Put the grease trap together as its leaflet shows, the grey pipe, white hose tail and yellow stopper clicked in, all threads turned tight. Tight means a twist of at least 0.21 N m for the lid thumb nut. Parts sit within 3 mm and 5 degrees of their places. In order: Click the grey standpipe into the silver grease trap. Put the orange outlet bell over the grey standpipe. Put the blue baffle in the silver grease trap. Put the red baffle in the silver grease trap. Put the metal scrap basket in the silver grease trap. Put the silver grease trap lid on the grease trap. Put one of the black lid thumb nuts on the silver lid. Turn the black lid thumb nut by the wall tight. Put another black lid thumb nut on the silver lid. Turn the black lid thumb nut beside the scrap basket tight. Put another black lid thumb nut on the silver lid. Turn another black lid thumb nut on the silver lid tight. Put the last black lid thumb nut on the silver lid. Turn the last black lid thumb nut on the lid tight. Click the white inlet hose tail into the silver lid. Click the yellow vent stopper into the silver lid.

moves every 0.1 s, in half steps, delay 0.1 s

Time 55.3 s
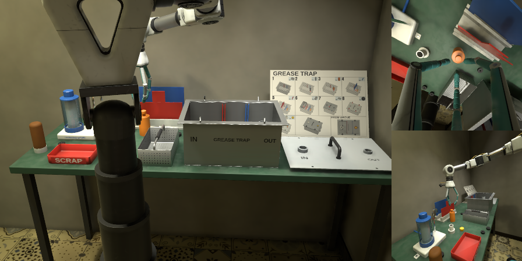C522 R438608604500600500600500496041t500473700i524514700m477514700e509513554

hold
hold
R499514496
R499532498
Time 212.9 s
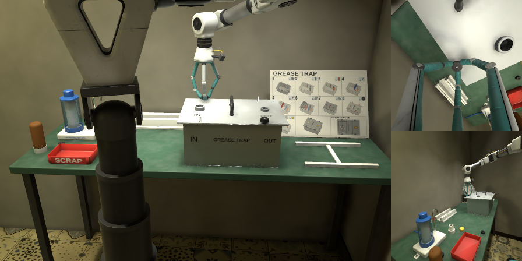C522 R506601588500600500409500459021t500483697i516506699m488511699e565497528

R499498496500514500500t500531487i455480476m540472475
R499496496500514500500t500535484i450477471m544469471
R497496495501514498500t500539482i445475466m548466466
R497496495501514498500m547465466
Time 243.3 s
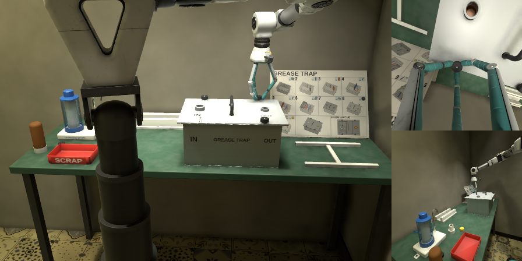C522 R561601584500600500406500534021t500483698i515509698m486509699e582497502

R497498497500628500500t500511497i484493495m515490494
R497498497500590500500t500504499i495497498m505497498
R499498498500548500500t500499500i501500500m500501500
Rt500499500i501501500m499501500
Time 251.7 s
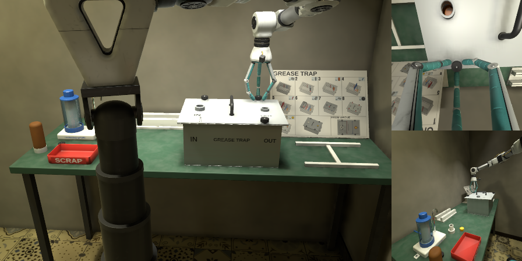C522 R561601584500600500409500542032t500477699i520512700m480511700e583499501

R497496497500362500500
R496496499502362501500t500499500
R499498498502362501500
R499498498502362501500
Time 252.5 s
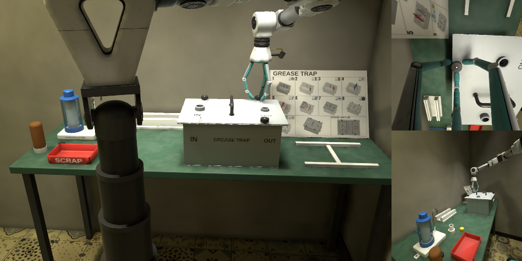C522 R561601584500600500456500410034t500476699i520512700m480512700e583499501

R497498495500360500500
R499498498500360500500
R499496498500362500500e499498504
R499496498500362500500
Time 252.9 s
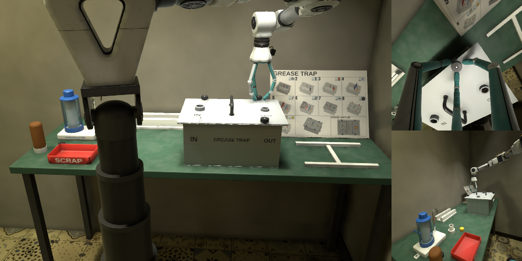C522 R561601584500600500536500407034t500476699i520512700m480512700e583499501

R499496498500362500500
R499498498500362500500
R499496498500362500500
R497496497500362500500
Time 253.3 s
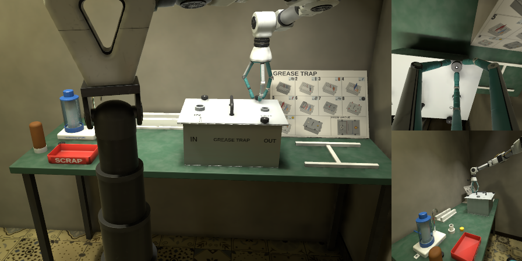C522 R561601584500600500596500473034t500476699i520512700m480512700e583499501

R497496497500360500500
R497496497500360500500
R499496498500362500500
R499498496500362500500e501494504
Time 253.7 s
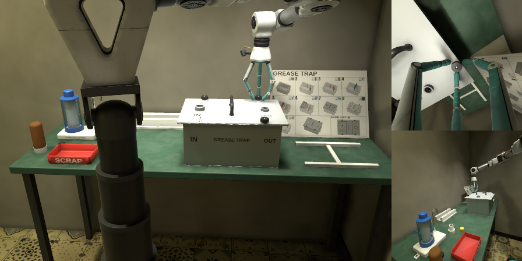C522 R561601584500600500590500544034t500476699i520512700m480512700e583499501

R499498496500362500500
R499496498500368500500t500502500i497498500m502499500
R499496498500406500500t500508500i495497500m504497500
Rt500509500i495497500m504497500
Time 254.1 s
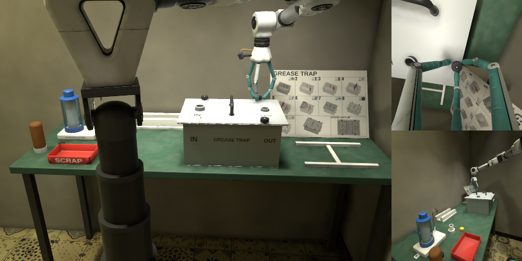C522 R561601584500600500530500595033t500477699i520511700m480511700e583499501

R497498497500484500500t500504500i495497500m504497500
Rt500501500i498499499m501500500
Rt500507498i491494497m509495497
Rt500514495i484490493m517491493
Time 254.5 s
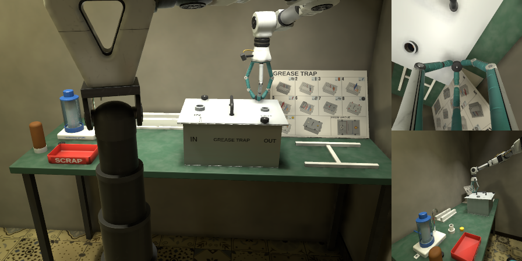C522 R561601584500600500509500600025t500482700i516510700m483509700e583499501

Rt500518493i478487491m522488491
Rt500517494i479487491
hold
R498496499500526500500m520487492
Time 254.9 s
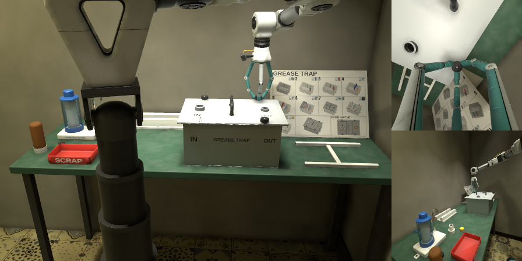C522 R561601584500600500509500600022t500484699i515509700m485509699e583499501

R498496499500568500500
R498496499500608500500
R499496498500630500500
R499496498500638500500
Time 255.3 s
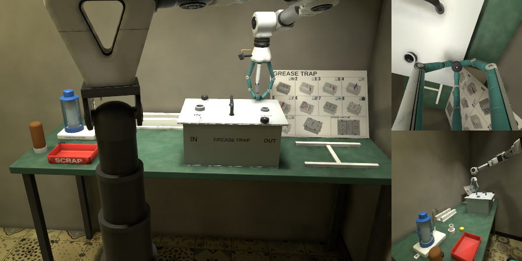C522 R561601584500600500548500588022t500483699i515509699m485509699e583499502

R499496498500640500500
R499496498501640498500
R499496498501638498500
R499496498500638500500
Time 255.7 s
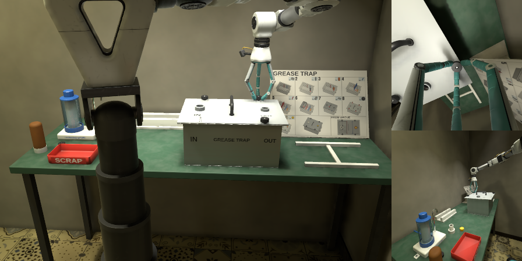C522 R561601584500600500594500534022t500483699i515509699m485509699e583499501

R499496498500638500500
R499496498500638500500
R499496498500638500500e499496504
R499496496500638500500
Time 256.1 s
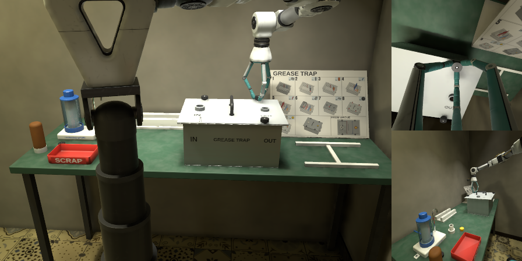C522 R561601584500600500589500454022t500483699i515509699m485509699e583500501

R499496496501640498500
R499496496501640498500
R499496496500640500500
R499496496500638500500
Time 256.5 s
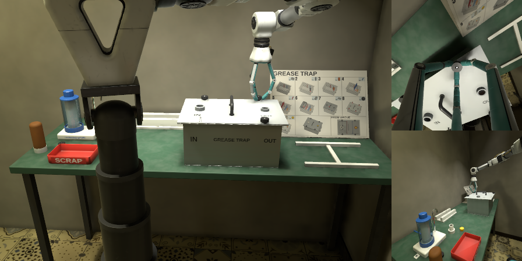C522 R561601584500600500526500404022t500483699i515509699m485509699e583499502

R499496496500638500500
R497496497500638500500
R497496497500638500500
R497496497500638500500
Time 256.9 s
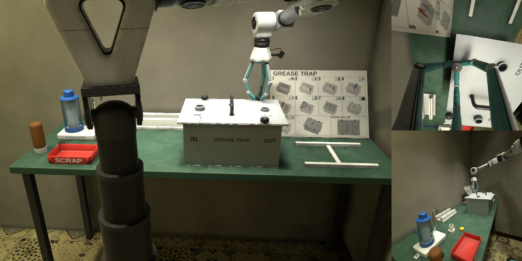C522 R561601584500600500447500415022t500483699i515509699m485509699e583499501

R497496497500638500500
R497496497500640500500t500516495m520486492e498498506
R497496497500640500500
R497496497500638500500
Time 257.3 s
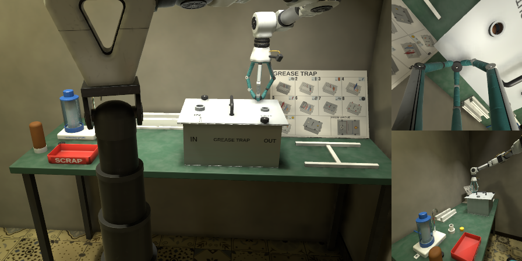C522 R561601584500600500402500481022t500483699i515509699m485509699e583499501

R497496497500638500500
R497496497500638500500
R499496498500640500500
R499496498500614500500t500508497i489494496m510493496
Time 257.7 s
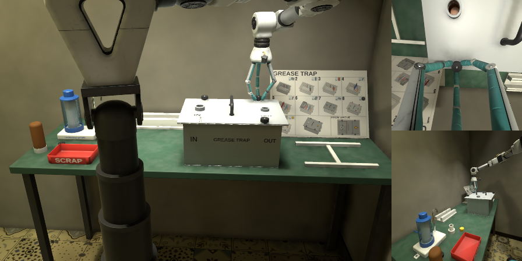C522 R561601584500600500420500559022t500483699i515509699m484508699e583499501

R499496498500570500500t500499500i499500500m500500501
R499496498500530500500i501500500m499500500
R499496498500510500500t500499500i501501500m499501500
R497496497500478500500t500499500i501501500m498501500
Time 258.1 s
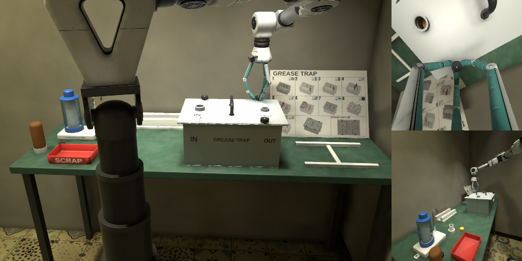C522 R561601584500600500459500591025t500481699i517509700m483509700e583499501

R497496497500432500500t500498500i502502500m498501500
R497496497500390500500t500497500m497501500
R499498498500370500500i502501500e499498504
R499498498500364500500m499501500
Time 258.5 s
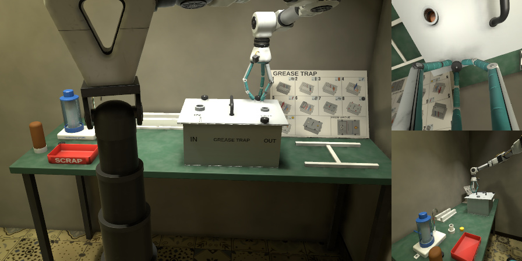C522 R561601584500600500433500575030t500479699i519511700m481510700e583499501

R499496498500362500500
R499496498500362500500t500499500
R499498496500362500500
R499498496502362501500
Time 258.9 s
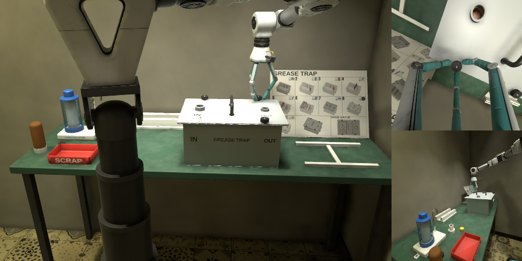C522 R561601584500600500400500492033t500477699i520511700m480511700e583499502

R499496498502362501500
R499496498502362501500
R497496497501362498500
R497496497501362498500e498498506
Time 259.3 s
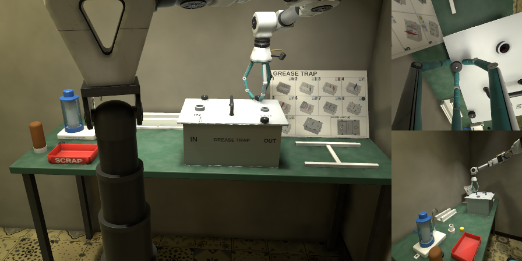C522 R561601584500600500430500429033t500476699i520511700m480511700e583499501

R497496497500362500500
R499496498500362500500
R499498498500362500500
R499498498500362500500
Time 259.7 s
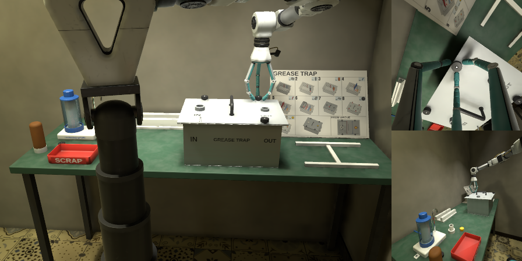C522 R561601584500600500505500400033t500476699i520511700m480511700e583499501

R497496497500362500500
R499496498500362500500
R499498498500362500500
R499496498500362500500
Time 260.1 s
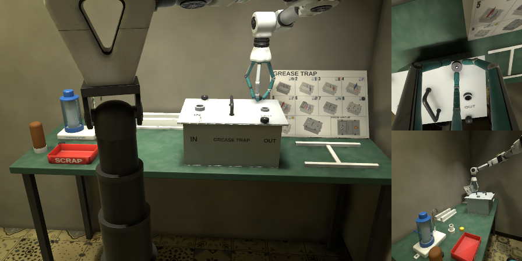C522 R561601584500600500577500436033t500476699i520511700m480511700e583499501

R497496497500362500500
R497496497500360500500e499498502
R499498496500362500500
R499496498500386500500t500505500i495497500m505497500
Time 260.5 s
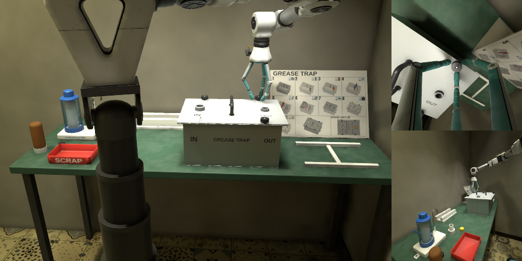C522 R561601584500600500599500513033t500476699i520511700m480511700e583500501

R499496498500430500500t500510500
Rt500504500i495497500m505497500
R497498497500492500500i497498499m502499499
R499498498t500506497i490493496m510495496
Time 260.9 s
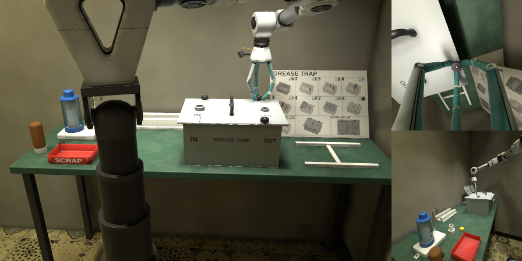C522 R561601584500600500580500560025t500482700i516510700m483509700e583499501

Rt500513495i483489493m518491493
Rt500516494i479487491m522488491
hold
R499496498500524500500m521489492
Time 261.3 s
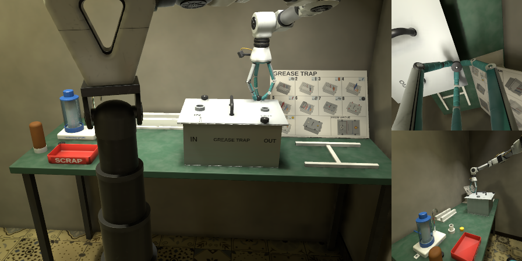C522 R561601584500600500580500560022t500483698i515509699m485508699e583499501

R499496498500566500500
R499496498500606500500
R497496497502628501500
R497496497502636501500
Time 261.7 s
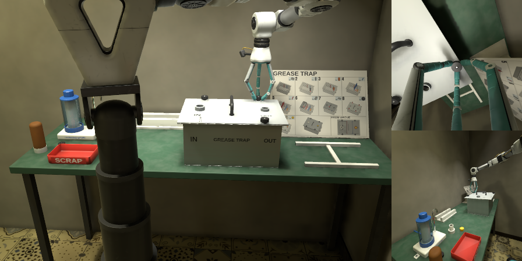C522 R561601584500600500594500533021t500483698i516508699m486509699e583499501

R499496498500636500500i478489491m519487492
R499496498500636500500e498498506
R498496499500636500500
R499496498500636500500
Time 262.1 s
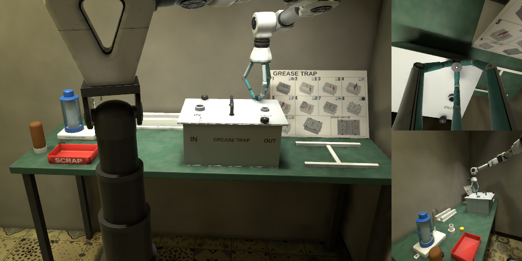C522 R561601584500600500589500455021t500483698i515508699m486509699e583500501

R499496498500636500500
R499496498500636500500
R499496498501636498500
R499496498501636498500
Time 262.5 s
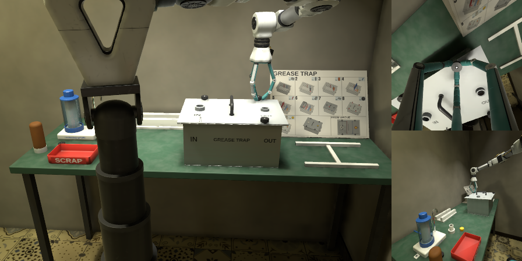C522 R561601584500600500529500404021t500483698i515508699m485509699e583499502

R499496498500636500500
R499496498500638500500
R499496498500638500500e499498504
R499496498501612498500
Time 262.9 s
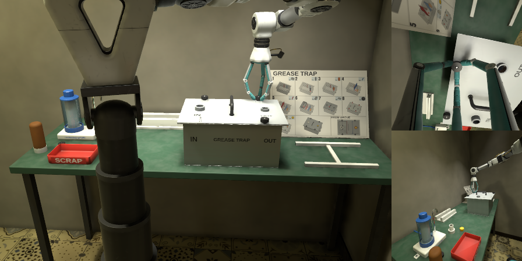C522 R561601584500600500450500413021t500483698i515508699m486509699e583500501

R499496498501568498500
Rt500514496i477490491m518485492
R499496496500508500500
hold
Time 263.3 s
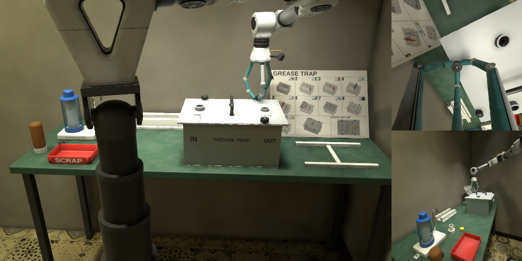C522 R561601584500600500415500448021t500483698i516507699m487510699e582499502

hold
Rt500507498i488496496m509492496
Rt500501500i500500501m501500500
R499496498500502500500t500499500i501500500m499501500
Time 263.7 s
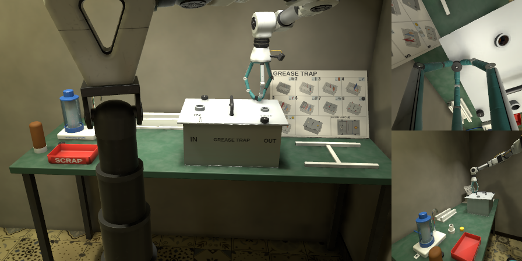C522 R561601584500600500415500448022t500482698i516507699m486510699e583499502

Rt500498500i501501500m499501500
Rt500498500i501501500m499500500
Rt500498500i502501500m498500500
Rt500503501i494499500m499498500
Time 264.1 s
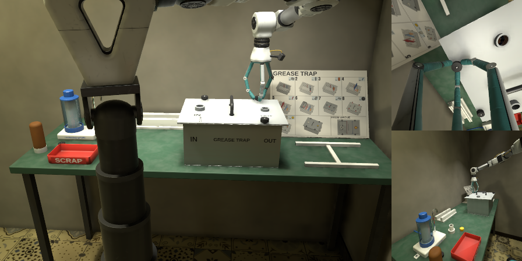C522 R561601584500600500414500449027t500480699i518508700m484512699e582499502

hold
Rt500504500m500499500
Rt500508497i488494495m510494496
Rt500524490i468482484m531482486
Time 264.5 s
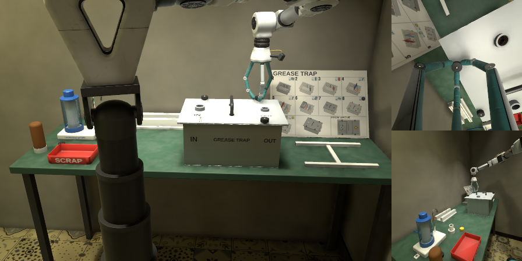C522 R561601584500600500414500449025t500482700i516509701m483510700e582499502

Rt500536483i453473472m545473475
Rt500530487i459477478m538477481
Ri459477477m537477480
hold
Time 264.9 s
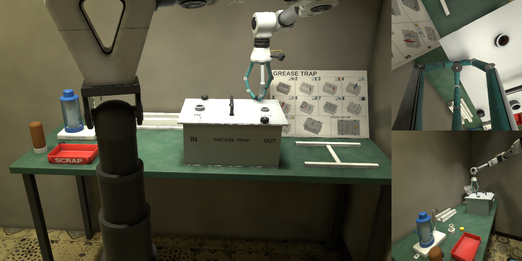C522 R561602584500600500414500449020t500484698i515507700m486510699e582499502

hold
R497494497502504501500
R497494497502508501500
R497494497502512501500t500532486i456477475m539475478
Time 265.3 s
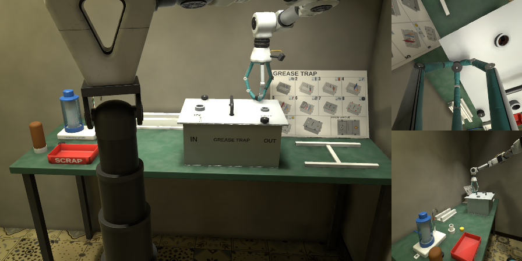C522 R561602584500600500414500449020t500484698i515507700m486510698e582499502

R497494497500512500500t500530487i458478477m536476480
R497494497501512498500t500532486i455477475m538474478
R497494497501512498500t500536484i450475470m543471474
R497494497500514500500t500540481i446473466m547468470
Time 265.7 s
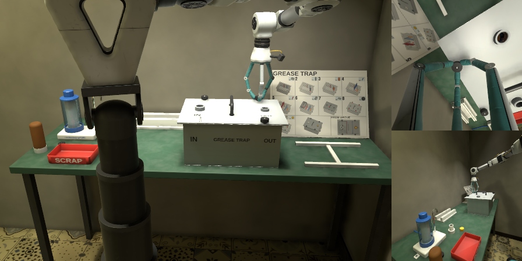C522 R561602584500600500411500455020t500484698i516506700m486510698e583499502

R497494497500514500500t500542479i443472463m549467467
R497494495500514500500
R497494495500514500500i442474463m547465468
R497494495500514500500
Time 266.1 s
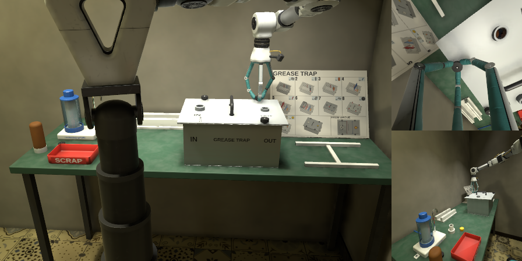C522 R561602584500600500407500462020t500484698i517505699m488511698e582499502

R497494495500514500500
R497494495501512498500i442475463m545464468
R497494495501512498500
R497494495500514500500i441476463m545463468
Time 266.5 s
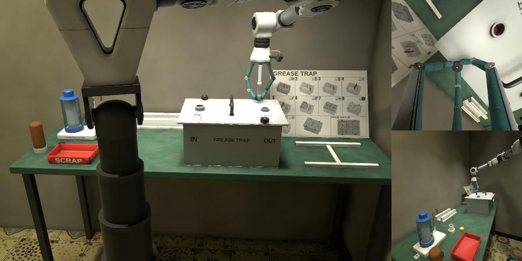C522 R561602584500600500405500469020t500484698i517505699m488511698e582499502

R497494495502514501500
R497494495502514501500
R497494495500512500500
R497494495500510500500t501541480i441477463m545462468
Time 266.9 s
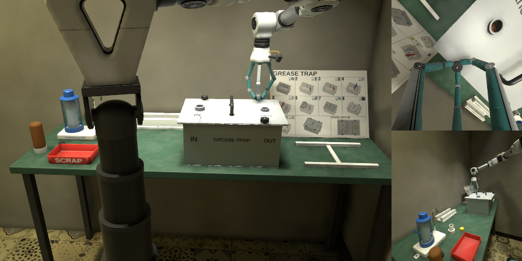C522 R561602584500600500403500476020t500484698i516506699m488511698e583499501

hold
hold
hold
R497494497501504498500t501541480i440477462m545461467
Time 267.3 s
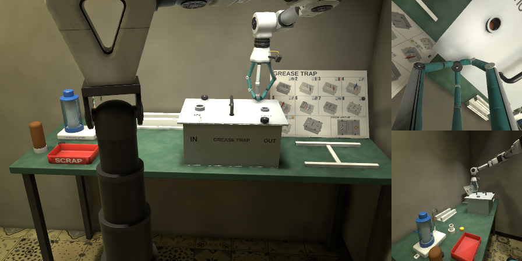C522 R561602584500600500402500480020t500484698i516506699m487510698e583499501

R497494497501508498500
R497494497500512500500
R497494497500514500500
R497494497500514500500
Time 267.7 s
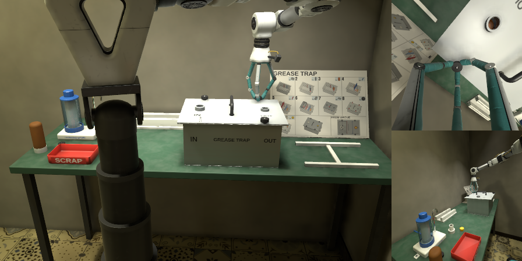C522 R561602584500600500401500483020t500484698i516506699m487510698e583499502

R497494495500512500500
R497494495502512501500
R497494495502512501500t501541480i440478462m544461467
R497494495501514498500
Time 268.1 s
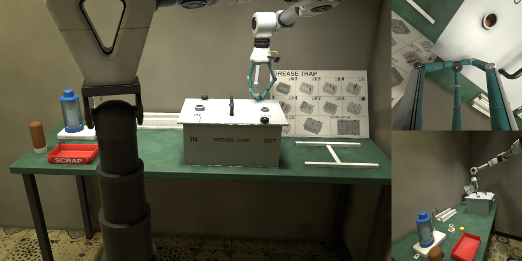C522 R561602584500600500401500490020t500484698i516506699m487510698e583499501

R497494497501514498500
R497494497500514500500
R497494497500514500500
R497494497500514500500
